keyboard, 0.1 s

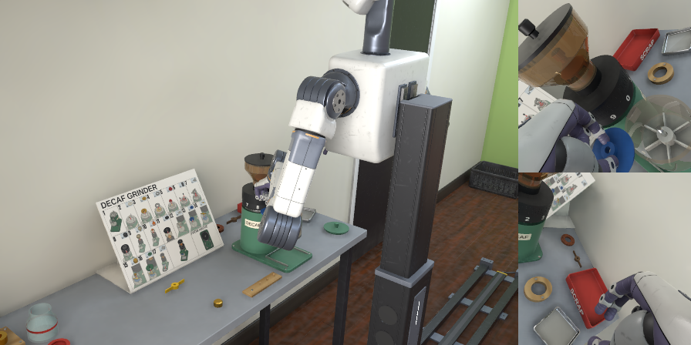R 256 670 2017, 0 100 0, -100 0 8, 26, tips 15 26 124, 24 67 125, 7 67 125, -10 40 66, -21 39 60. L 62 748 1639, 1 100 0, 42 0 -91, 5, tips 16 -36 124, 16 -68 125, 6 -45 64, -10 -42 57, -22 -41 52. Base. Camera 961, 1 36 93, 100 -3 0

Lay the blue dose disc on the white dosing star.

L> d16 f1 w8 q4 x5
